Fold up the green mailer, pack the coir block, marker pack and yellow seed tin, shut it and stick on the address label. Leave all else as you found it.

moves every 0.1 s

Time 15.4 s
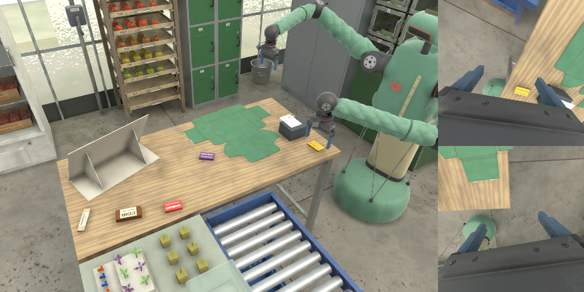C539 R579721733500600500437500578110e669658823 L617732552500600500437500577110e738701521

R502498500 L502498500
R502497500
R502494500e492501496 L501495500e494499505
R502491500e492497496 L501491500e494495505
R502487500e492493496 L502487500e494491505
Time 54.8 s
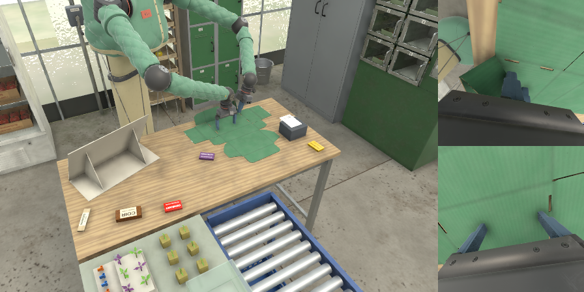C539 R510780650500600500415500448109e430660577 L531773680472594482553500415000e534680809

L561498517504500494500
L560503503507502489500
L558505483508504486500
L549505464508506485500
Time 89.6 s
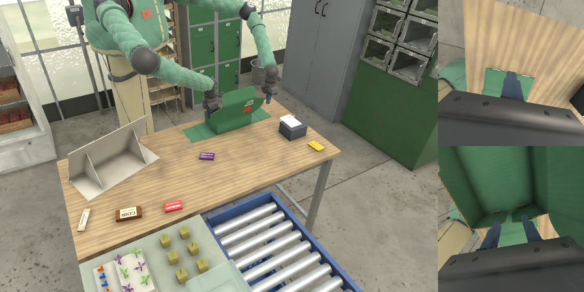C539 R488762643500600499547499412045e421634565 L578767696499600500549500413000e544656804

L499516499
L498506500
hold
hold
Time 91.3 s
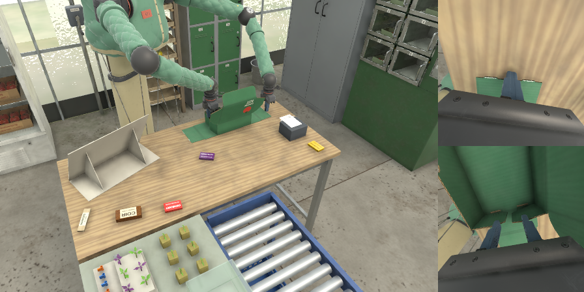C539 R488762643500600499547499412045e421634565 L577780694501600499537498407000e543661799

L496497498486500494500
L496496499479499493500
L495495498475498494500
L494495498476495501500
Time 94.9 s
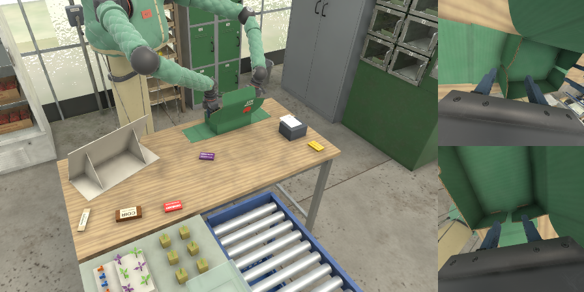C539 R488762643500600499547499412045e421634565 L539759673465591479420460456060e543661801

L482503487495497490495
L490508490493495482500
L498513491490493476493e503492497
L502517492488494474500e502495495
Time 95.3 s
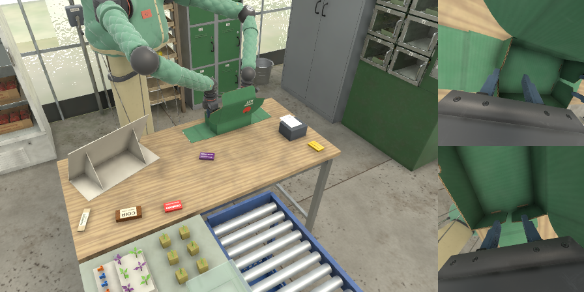C539 R488762643500600500547499412045e421634565 L536763669494594467415478453048e543659802

L504519491488496475500e496512498
L505524491491498479489e491527497
L507528492495499483500e490531492
L505531494499500490500
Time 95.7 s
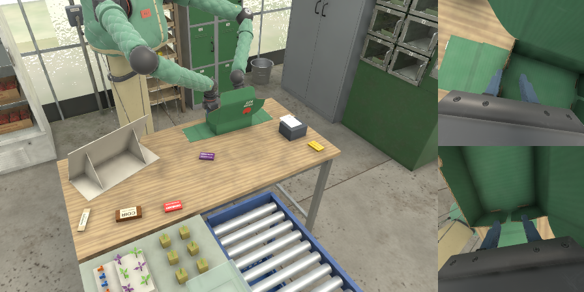C539 R487762643500600500547500412045e421634565 L539765666525586456413500451037e541664803

L505533496
L507533497501501503493
R501501499 L501501499500500500500
L498501497500500501507
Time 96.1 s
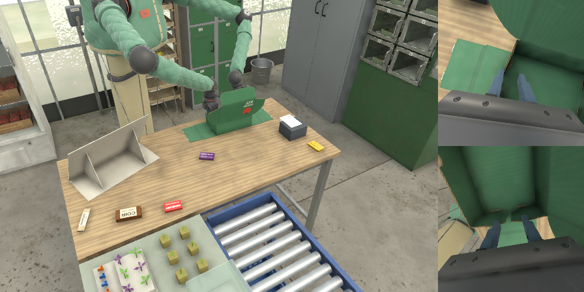C539 R488762643500600500547500412046e421635565 L540765666530585456413505451030e540667803

hold
hold
L496502502
hold
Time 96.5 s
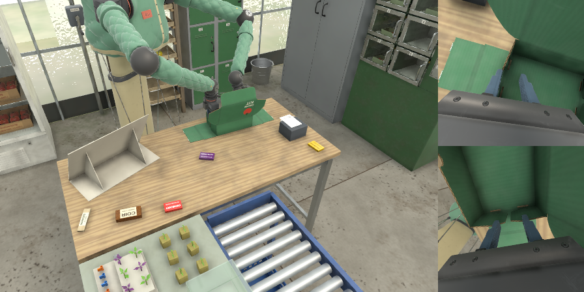C539 R488762642500600500547500412047e421634565 L540765665528585456413503451037e541666803

R497502501
hold
hold
hold
R497506501 L499490503
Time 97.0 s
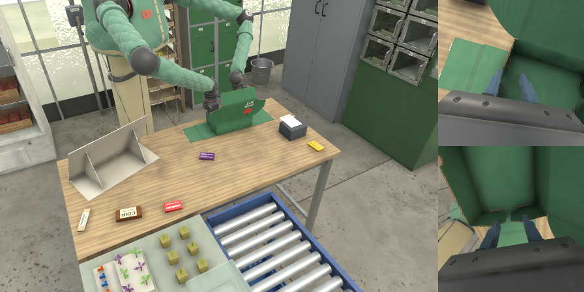C539 R488762642500600500547500412047e420634564 L540765665528585455413503451037e541666804

R497510501 L500478503501499501500
R496510502 L502474503501495502500
L504481504501490504497
L509490507502480509500
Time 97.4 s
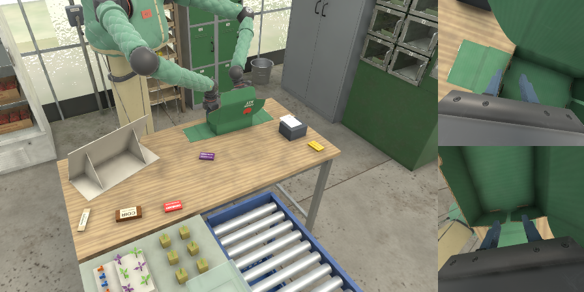C539 R488762642501600499547499412046e420634565 L540757666528586458416501445037e542662805

L514496509504471512500
L515499511504467513500
L516499512504465514496e499506489
L516499513504465514500
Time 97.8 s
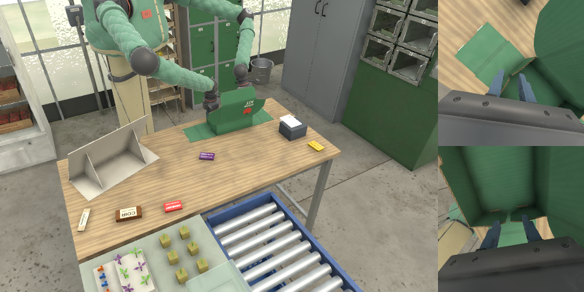C539 R488762642501600499547499412046e420634565 L547756671526593476450491414030e541665804

L516498512504466514500
L516499512504466514500
L517500512504465514493
L521502514504465514500
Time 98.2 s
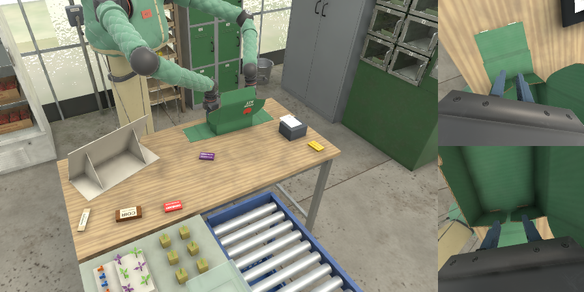C539 R488762642501600499547499412046e420634565 L554756676514599492500491400023e540667802

L527504516504466513488
L538510519503473510500
L548517520502482507489
L551524520501491504500
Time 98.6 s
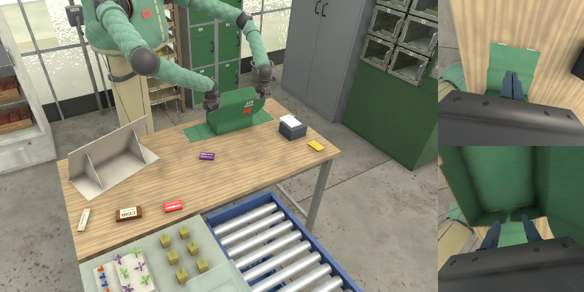C539 R488762642501600499547499412046e420634565 L570761683500600499539499408000e539670802

L545528517
L529530511
L511527504
L500517500
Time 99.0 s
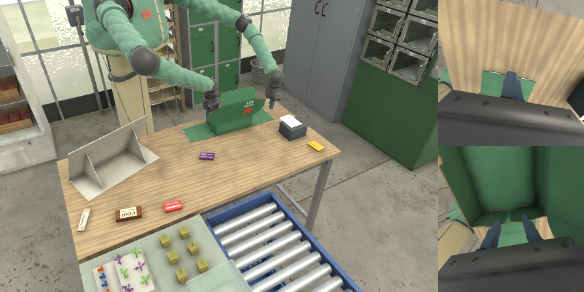C539 R488762642500600499547499412046e420634565 L583773688498600499542500409000e538674799

hold
L499499500500500499500
hold
L499500500
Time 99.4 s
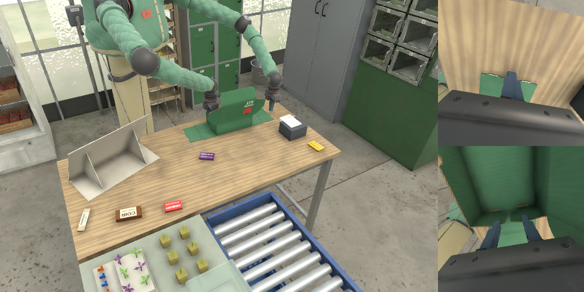C539 R488762642501600499547499412046e420634565 L583775688499600499542500409000e538674798

R497510500 L499505499500504499500
R497511500 L498511498501508499500
L495513497501509499500
L493510496500507500500
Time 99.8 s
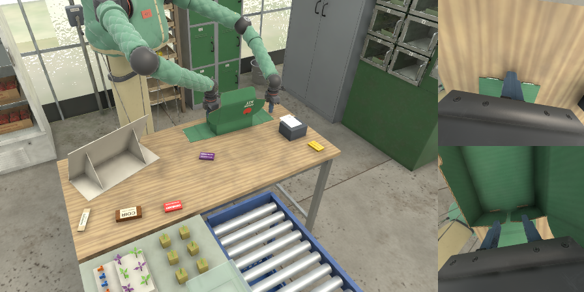C539 R488762642501600499547499412046e420634565 L582779687500600500534500406000e537676796

L491505495500504500500
L491501496
L493500497
L494500497499501500500
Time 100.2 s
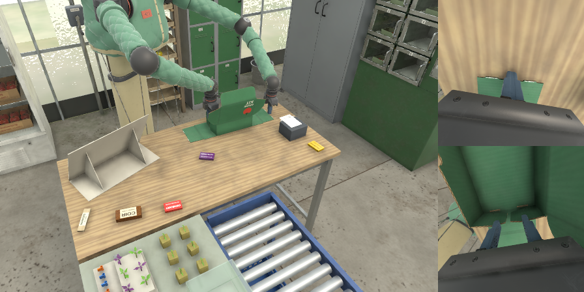C539 R488762642500600499547499412046e421634565 L581780686501600500531500405000e537676796

L494499497493501498500
R498511500501501500500 L494498497485500495500
L493497498478499494500
L493497498474498496500
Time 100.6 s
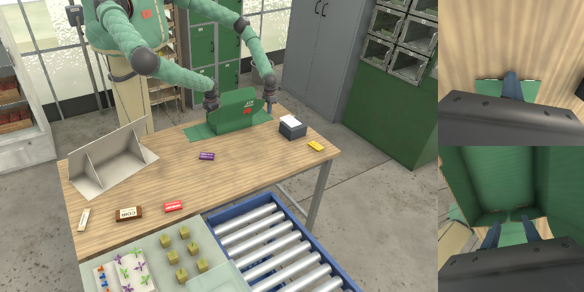C539 R488762642500600499547499412045e420634565 L580780686508598483531481407000e535678806

R497511500 L492496497476496504500
L492496497479494512500
L492496496483493519500
L492495496486493522500
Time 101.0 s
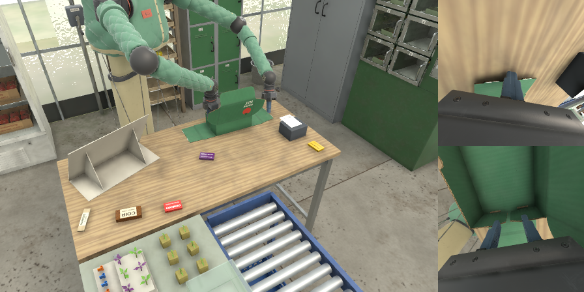C539 R488762642500600499547499412045e420634564 L579779686499589455542460419000e530682818

L492491495490496519500
L491490495495499514500
L488489494504503510500
L484490492512506509500
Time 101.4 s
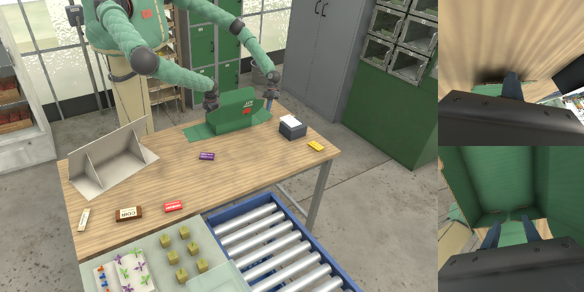C539 R488762642501600499547499412045e420634564 L577775685481584450553465422000e529684817

L478494488518509510500
L472500486521511510500
L472502486519510508500
L473505488513507506500
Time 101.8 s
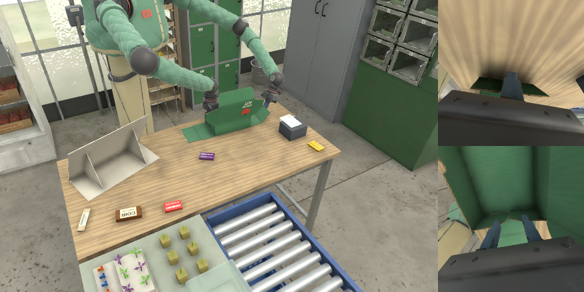C539 R488762642501600499546499411046e420634564 L568775681465590476544493411000e534681801

L485502494507503503500
hold
L498498500
hold
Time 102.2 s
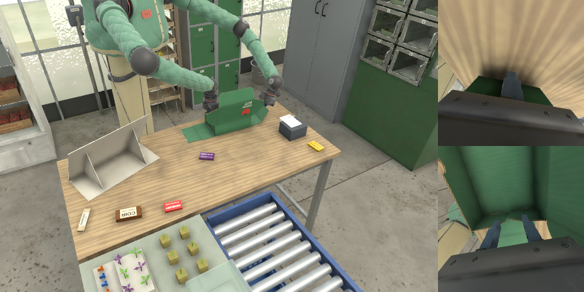C539 R488762642501600499546498411046e420634565 L564775679462591482542500409000e535681797

L499499500
L497497498
L491490494500501500500
L486482491
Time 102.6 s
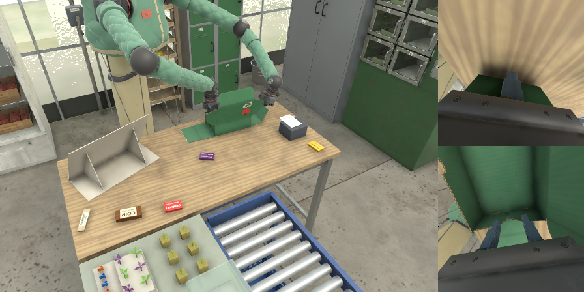C539 R488762642501600498546498411046e420634565 L563774678461591483541500409000e535680797

L483475490
L481472491
L477474490
L475478489
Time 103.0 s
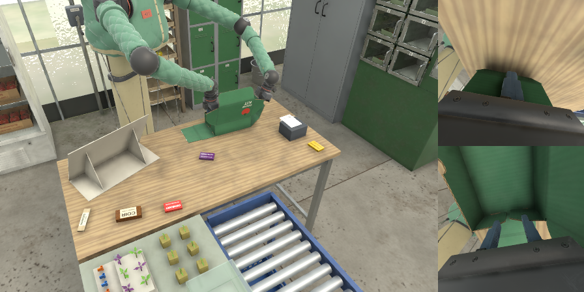C539 R488762642501600499546498411045e420634565 L557765675462591483541500409000e536677799

L473482488501500499500
L472486488501500498500
L473491488501500498500
L478496491
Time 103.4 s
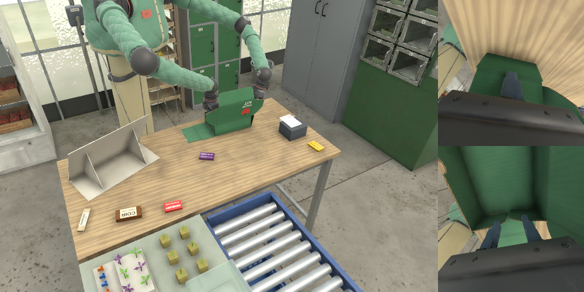C539 R488762642501600499546499411046e420634565 L544758669464592484541500409000e537676798

L487498495
L495499498500501500500
hold
hold
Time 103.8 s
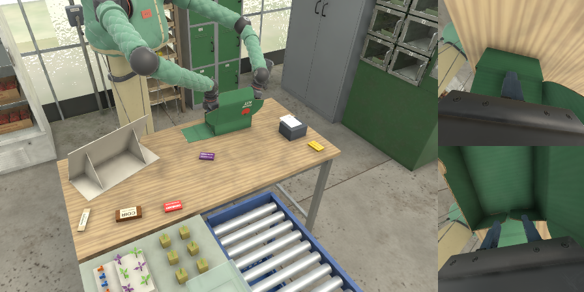C539 R488762642501600499546499411046e420634565 L542758668464592484540500409000e537676797

L496499499493520495516
L494498499487540490540e502495492
L495499499484550487540e503494491
L498500500484552488540
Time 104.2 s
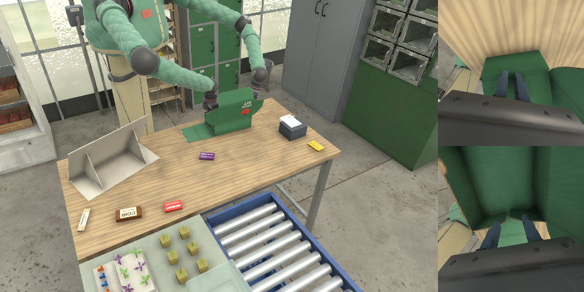C539 R488762642501600499546499411046e420634565 L541758668467593486505487401014e538673797

L501501500484552490540
L504501501484551493532
L504503502483549495500
L502505502482546498493
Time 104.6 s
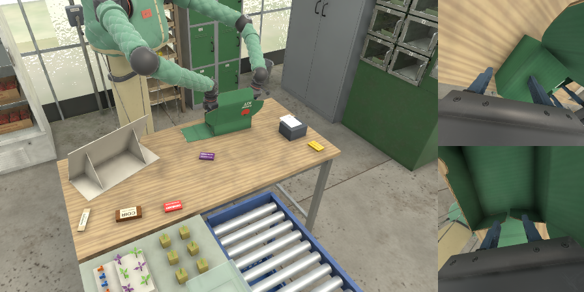C539 R488762642501600499546499411046e420634565 L543758668470594486436469429075e538673797

L494504499486531500500
L485501495492514502490
L479502491495502498500
L481505490494497491496
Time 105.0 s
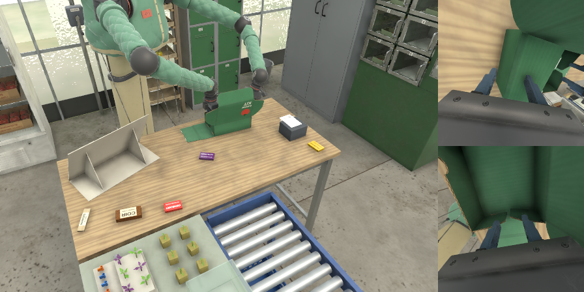C539 R488762642501600499546499411046e420634565 L539760667465592481416460463059e537675798

L487511490491494482500
L495516491488493474493
L501520491486494472500
R496511501 L505520490485495475489
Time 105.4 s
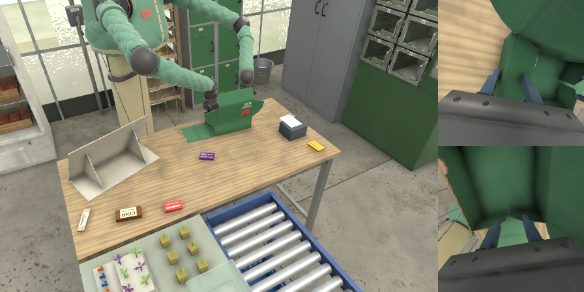C539 R488762642501600499546498411047e420634565 L536765663497593464410482460048e535678804

L506520491489497479500
L505521491493499484500
L507517493497500490500
L506512497499500495493
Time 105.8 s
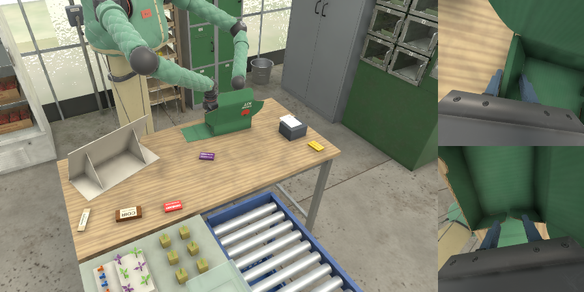C539 R488762642501600498546498411047e421634565 L538772660518587455409498459037e531686804

L506504500
L505499502500499500486
L505496503
L506495503501499499490
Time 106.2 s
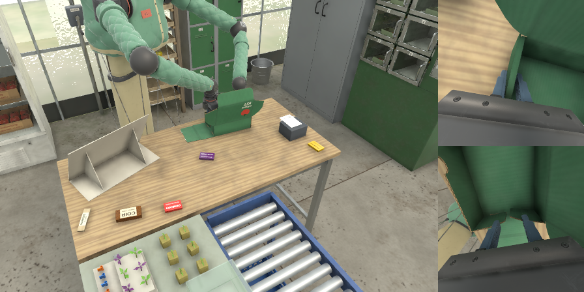C539 R488762642501600498546498411047e421634565 L541774659519587454409498459018e531686805

L505494503501500498491
L504493502
L503494502500499499497
hold
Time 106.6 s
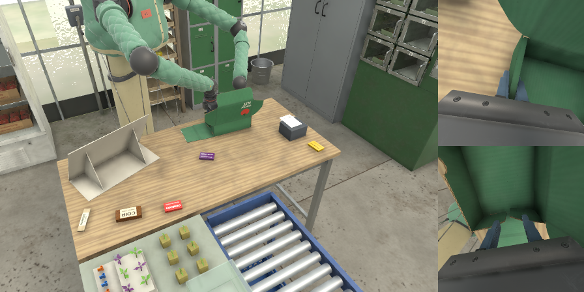C539 R488762642501600498546498411047e420634565 L541773660520587454408500460009e531685805

hold
L502503498500500500500
L502510496500502500500
L502514495
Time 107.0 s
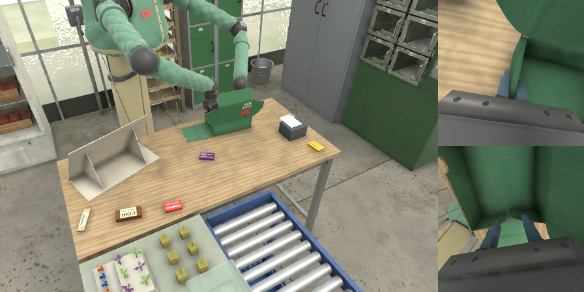C539 R488762642501600498546498411047e421634565 L542774660519586454408500462009e531685804

L501517495500500500500
L501521496
L501522497
L501521497
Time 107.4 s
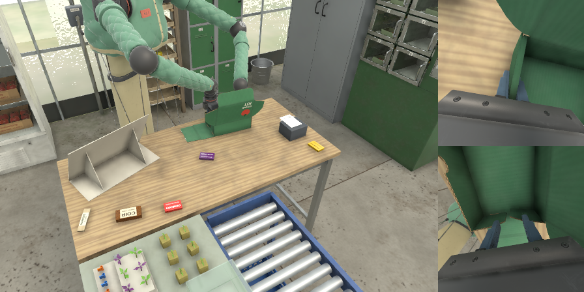C539 R488762642501600498546498411047e421634565 L542776659519587454407500463010e531685803

R496509501 L501519497
R496498501 L501515497
R493487501502500501490 L501512496
R477481497501502501500e483487489 L500511496
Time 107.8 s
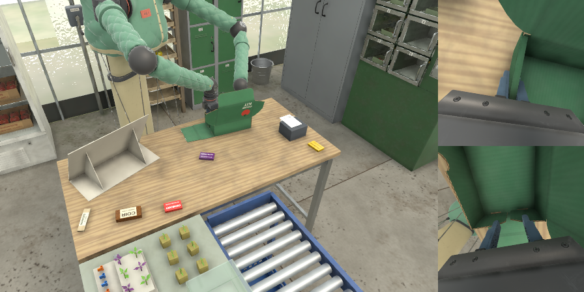C539 R487761642501600499547499412047e419634564 L542776659518587454407500462009e531685802

R458482492501505501476e463495481
R443491488501507500500 L498511499
R438501485500506500487
R440511480500504500500e438520482
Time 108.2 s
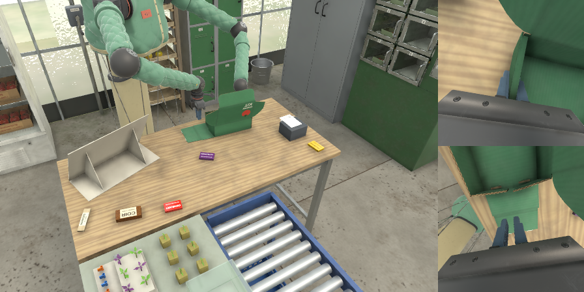C539 R467757637500600500540500408010e400633555 L542776658519587455407500462009e531686802

R443519476500502501490e436523485
R450526476e442523490
R457530479500500500500e450523495
R474531488
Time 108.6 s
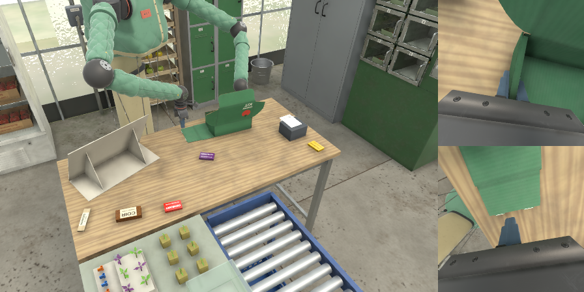C539 R445767627500600500538500407000e374643550 L542776658519587455407500462009e531685802

R490527496
R499516501
R501506501
hold
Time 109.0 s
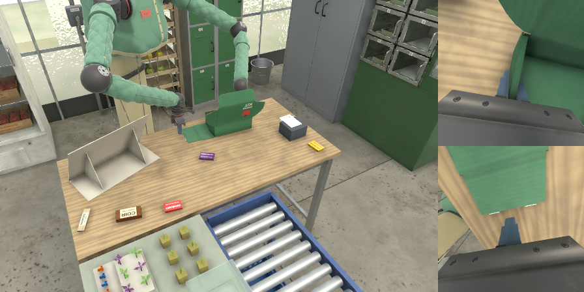C539 R443775626500600500538500407000e373647551 L542776658519587455407500462009e531685802

hold
R501505500500496500500
R504511499500492500500
R506513500499492500500
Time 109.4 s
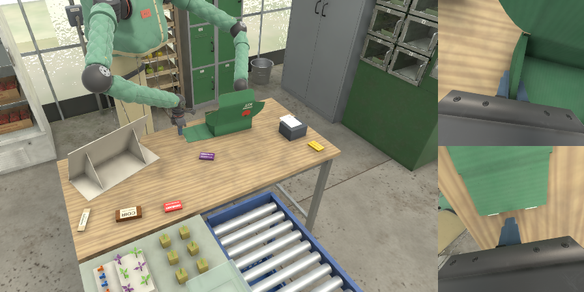C539 R443777626500600500541500409000e374648551 L542776658519587455407500462009e531685802

R507510501499493500500
R508506503
R508502503
R506499503
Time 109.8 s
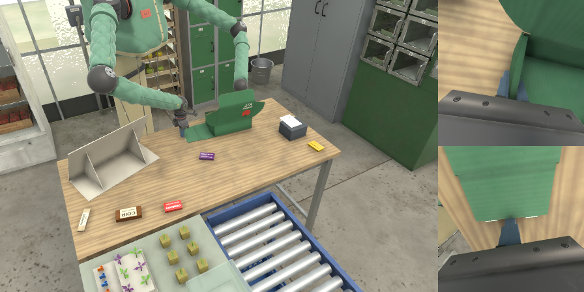C539 R446780626499600499549500413000e378649552 L542776658519587455407500462009e531685802

R506499503499500499500
R505498502493500496500
R505497502487500492500
R505497503482500488500e511514506
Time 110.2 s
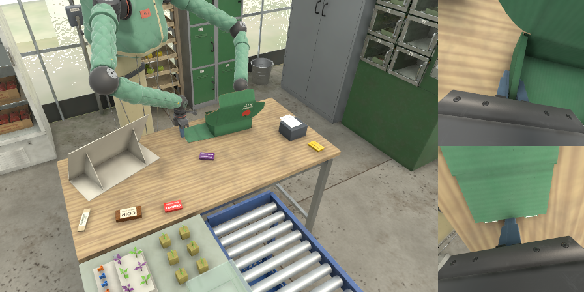C539 R446780625503599489548489413000e380651553 L543776658519587455407501462009e531685802

R505496504480502484500e510519507
R506495504486505479500e495521505
R506494505494506476500e478520502
R506494504502507474500e465515499
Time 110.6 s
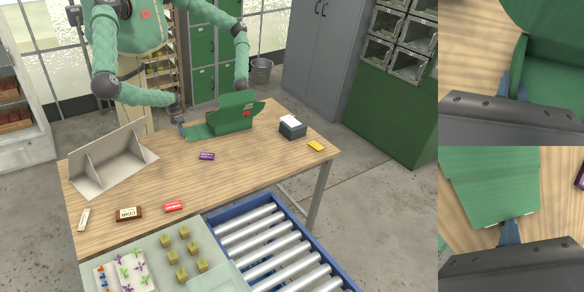C539 R447779626526591469536461415000e377659555 L543776658519587455407500462009e532685802

R507493504507506474500e461511499
R507491505508504479500
R509488505508501486500
R511488506510497495500
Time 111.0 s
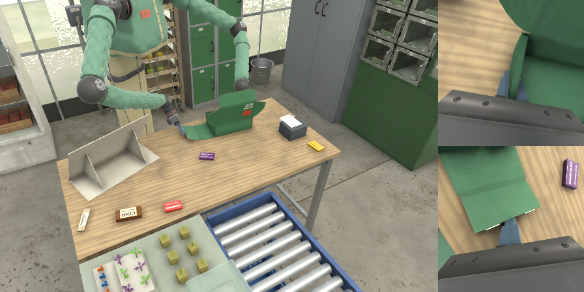C539 R449776627549584475519462410000e363661554 L543776659519587455407500462009e532685802

R515490507514494502500
R523495509519491507500
R528501510522489508500e528471494
R528502511519491507500
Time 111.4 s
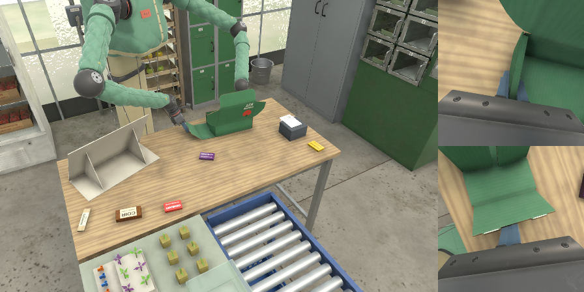C539 R456774630544590502532486406000e366652551 L543776659519587455408500462009e532685802

R525503510514494505500
R514501507507496503500
hold
hold
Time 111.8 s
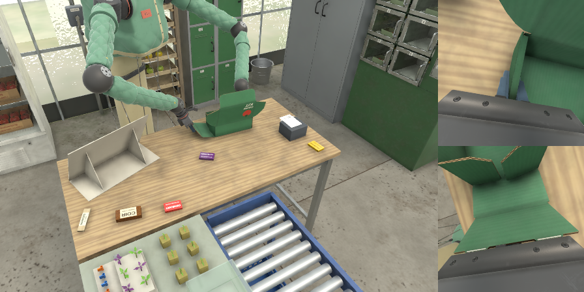C539 R463775633539591516538500407000e374648551 L543776658519587455408500462009e532685802

hold
hold
hold
R505490502 L497511500
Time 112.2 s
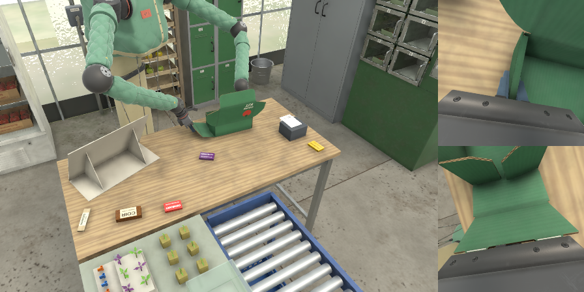C539 R463775633539591516538500407000e374648551 L543776658519587455408500462009e532685802

R511481504 L498511500
R515475506
R517474508
R520475510e523485501
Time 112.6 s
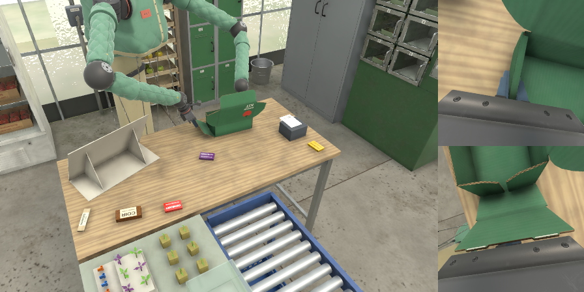C539 R468766634539591516538500407000e377643551 L543776658519587455408500462009e532685802

R524477511e528486503
R526482512500500501500e533487505
R527486512500500502500
R526491512499500502500
